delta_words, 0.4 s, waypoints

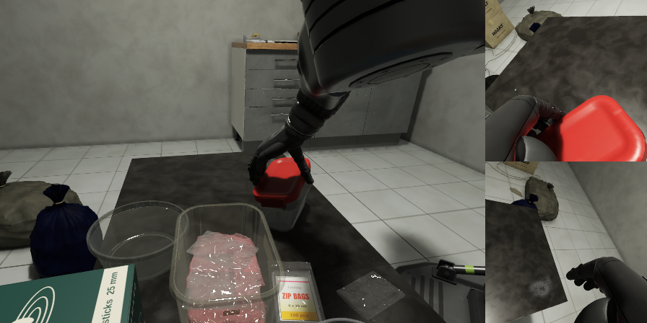R 240 26 739, 0 100 0, -84 0 54, 96, tips 15 -12 123, 21 106 124, 4 106 125, -13 107 122, -28 104 102. L 95 278 569, 22 97 13, 89 -15 -43, 96, tips 15 12 123, 21 -103 125, 4 -99 126, -13 -100 122, -28 -94 108. Camera 875, 1 39 92, 100 -2 0

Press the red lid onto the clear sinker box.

R right 0 L left 1 down 5 tipaway 0 close 13t500487503i500506502m499505500r500502500l500498499
